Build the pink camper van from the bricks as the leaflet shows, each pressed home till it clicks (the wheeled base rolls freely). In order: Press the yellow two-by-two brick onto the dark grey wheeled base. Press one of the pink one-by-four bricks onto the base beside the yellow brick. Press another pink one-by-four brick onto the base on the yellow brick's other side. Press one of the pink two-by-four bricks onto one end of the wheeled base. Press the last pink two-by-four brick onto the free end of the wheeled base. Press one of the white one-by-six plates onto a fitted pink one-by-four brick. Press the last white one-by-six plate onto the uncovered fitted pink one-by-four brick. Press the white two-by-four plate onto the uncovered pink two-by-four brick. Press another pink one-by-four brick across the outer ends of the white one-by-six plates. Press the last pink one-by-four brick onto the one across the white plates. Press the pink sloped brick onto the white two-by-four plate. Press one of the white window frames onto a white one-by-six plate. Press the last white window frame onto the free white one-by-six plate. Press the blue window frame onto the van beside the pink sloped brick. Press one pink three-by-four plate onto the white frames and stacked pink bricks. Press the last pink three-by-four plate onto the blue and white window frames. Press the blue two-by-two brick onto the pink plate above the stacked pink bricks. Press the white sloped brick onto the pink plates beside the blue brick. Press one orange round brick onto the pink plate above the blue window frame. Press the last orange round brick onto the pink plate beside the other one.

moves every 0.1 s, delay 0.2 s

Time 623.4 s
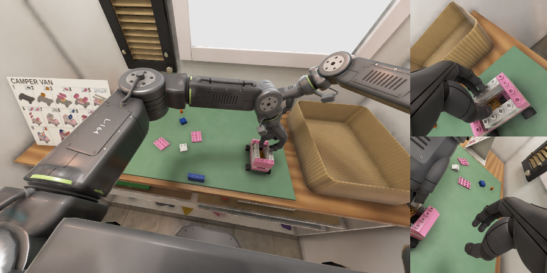C551 R568588353500600500405500532027t513520604i520560605m505559605r492534556l482533551e611536277 L554598321485599501402485515025t513479605i520442606m505442606r491466555l482467550e464545320 E508551

R481504487500489499500 L435508515497483498500e434500499
R469507480500481500500 L432511515497482497500e432502494
R461509474500475500500 L432513515498482497500e432504489
R454511469500470500500 L432514515498482497500e433508484
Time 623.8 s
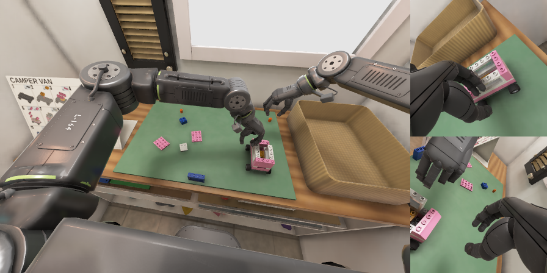C551 R565588351500600500404500527027t513519604i520560605m505559605r492534556l482533551e611536277 L536598326488599497401488498025t513479605i520442606m505442606r491466555l482467550e444542322 E508551

R449513466500468500500 L432515515498482498500e438508480
R447514464500466500500 L432516515498482497500e440508475
R447514464500466500500 L432517514498482497500
R447514463499466500500 L433517514499482497500
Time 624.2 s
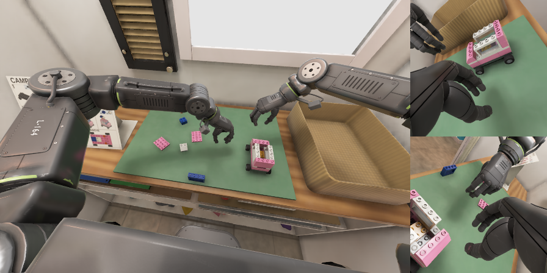C551 R551592342501600500400501495027t513519604i520560605m505559605r492534556l482533551e608538281 L513603331493599492403492477025t513479605i520442606m505442606r491466555l482467550e421544317 E508551

R447514464499466500500e470505526 L433517514499482497500
R447515464499465500500 L433517514499483498500
R447515464500465501500 L433518515499483497500
R448515464500466501500 L434518514500482497500
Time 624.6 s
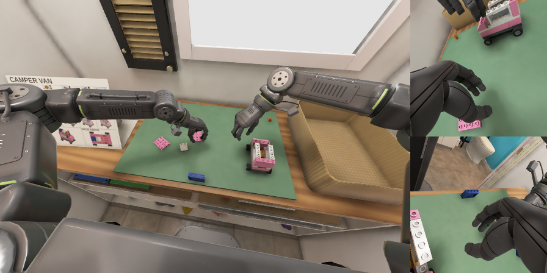C551 R533596330501600500410501455027t513519604i520560605m505559605r492534556l482533551e601539288 L490609337500599489410495457025t513479605i520442606m505442606r491466555l482467550e401547306 E508551

R448516464499466501500e453508526 L436518514500482497500
R449516464499467500500e445499525 L440517513500484498500
R450517465500467500500e442499522 L446515511500486498500
R454516468500470500500e446504517 L455512509501488499500
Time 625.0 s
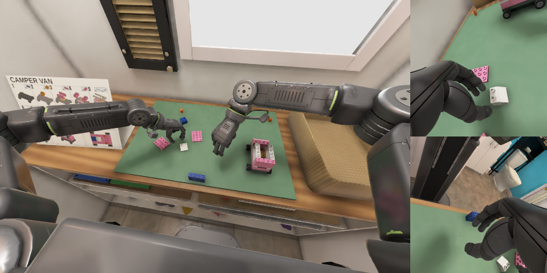C551 R515602318500600500436500423027t513519604i520560605m505559605r492534556l482533551e587542298 L468615342506599489421498439025t513479605i520442606m505442606r491466555l482467550e388551292 E508551

R460516471500473500500e449508513 L466509507501490499500
R469514477500479500500 L480506504
R477513483500485501500
R487509489500491501500 L498500500500499500500
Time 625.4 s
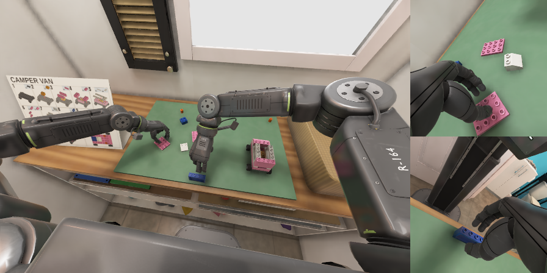C551 R498608307501600500468500405027t513519604i520560605m505559605r492534556l482533551e569543304 L452620346510599491431500428025t513479605i520442606m505442606r491466555l482467550e382553283 E508551

hold
hold
hold
hold
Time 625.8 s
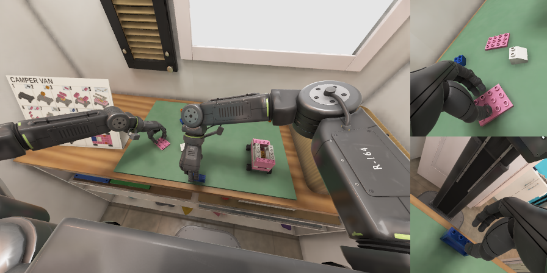C551 R492611303500600500482500402027t513519604i520560605m505559605r492534556l482533551e561545306 L449621347511599491433500426025t513479605i520442606m505442606r491466555l482467550e382553282 E508551

hold
L502499498
R502499500 L503499498
hold
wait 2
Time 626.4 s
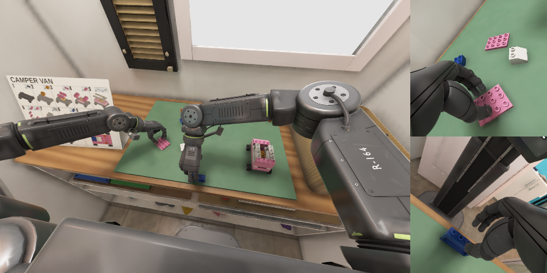C551 R492611303500600500482500402027t513519604i520560605m505559605r492534556l482533551e561546306 L449621347511599491433500426025t513479605i520442606m505442606r491466555l482467550e382553282 E508551

hold
Lt500501500i500499500m500501499
Lt500507501i499491501m500508495
Lt500518501i497480501m499519481
Lt500527500i496474499m500519468
Lt500525498i496478497m499512468
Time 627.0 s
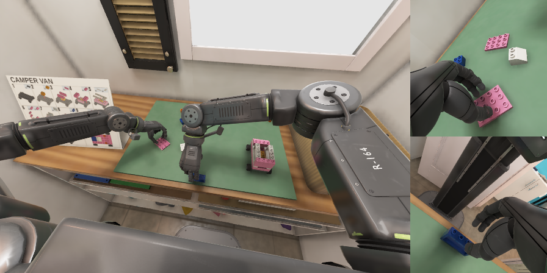C551 R492611303500600500482500402027t513519604i520560605m505559605r492534556l482533551e561545306 L450621346511599491433500426028t513483605i519437607m505447602r491466555l482467550e382553282 E508551

Lm500504479
Li496495498m501500489
Lm501500494
hold
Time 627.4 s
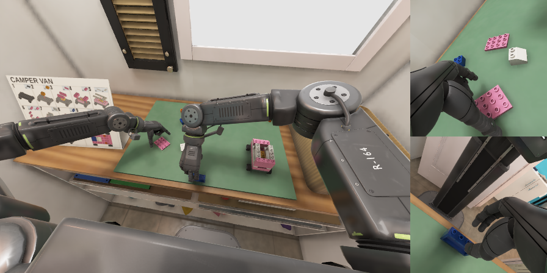C551 R492611303500600500482500402027t513519604i520560605m505559605r492534556l482533551e561545306 L450621346511599491433500426059t513509604i515411604m504463567r491466555l482467550e382553282 E508551

R501504498 Lt500492500i499505501
R501512498 Lt500488497i500510499
R501518498 Lt500485491i500511496
R501520499 Lt500493494i500511491
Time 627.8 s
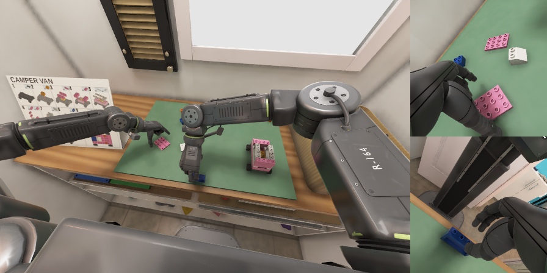C551 R492612303500600500482500402027t513519604i520560605m505559605r492534556l482533551e561546306 L450621346511599491433500426055t513506604i512414605m505463563r491466555l482467550e382553282 E508551

R501517499t500505500i500495500m500496500 Lt500496494i500504494
R501513499 Lt500498496i500503494
R501508499t500505500i500494500m500496500 Lt500497498i500501501
R501504499t500504500i500494500m500496500 Lt500493498i501506500m500500498r500500499l501500499
